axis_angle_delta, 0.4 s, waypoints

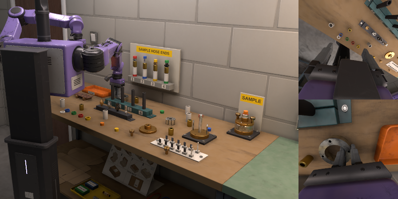R 641 -139 25, 0 0 -100, 32 95 0, 19. L 359 -4 307, 0 0 -100, 0 -100 0, 94. Base. Camera -1282 -904 646, 92 26 -30, 28 -96 2

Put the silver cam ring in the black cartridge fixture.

right position: 0.0 0.0 4.8; rotation: -0.90 -0.22 -0.36 0.1; gripper: 0.0
left position: 0.0 0.0 0.0
base: 0.0 0.0 0.0
